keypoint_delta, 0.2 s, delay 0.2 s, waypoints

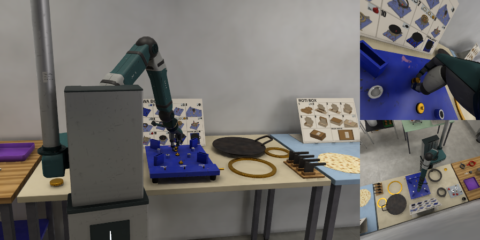R -8 583 1597, 0 100 0, 54 0 84, 10, tips 16 29 124, 16 63 125, 6 45 71. Base. Camera 1464, 1 26 97, 100 -3 0

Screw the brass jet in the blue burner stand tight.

R500500500506500508495500492t486507500i513493500m500500499
